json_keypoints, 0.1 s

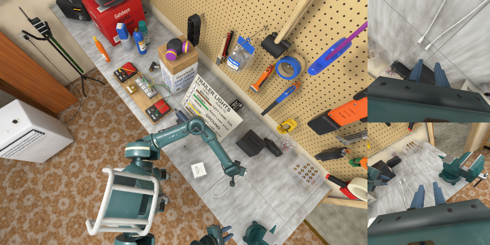R 496 -163 269, 79 22 -57, 24 -97 -3, 22. L 602 157 127, 41 13 -90, -84 43 -33, 30. Base. Camera 264 58 1274, 0 32 -95, 100 2 0
{"right": {"points": [401.1, -188.6, 337.1, 491.1, -142.2, 269.3, 501.4, -183.3, 268.2]}, "left": {"points": [552.4, 141.3, 235.5, 581.2, 167.7, 119.3, 623.0, 146.4, 135.5]}, "base": [0.0, 0.0, 0.000]}

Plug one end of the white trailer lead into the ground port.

{"right": {"points": [401.1, -188.4, 337.0, 491.1, -141.9, 269.2, 501.5, -183.0, 268.1]}, "left": {"points": [576.5, 133.6, 212.7, 608.1, 174.2, 101.5, 645.8, 143.8, 112.2]}, "base": [-0.1, 0.2, 0.000]}
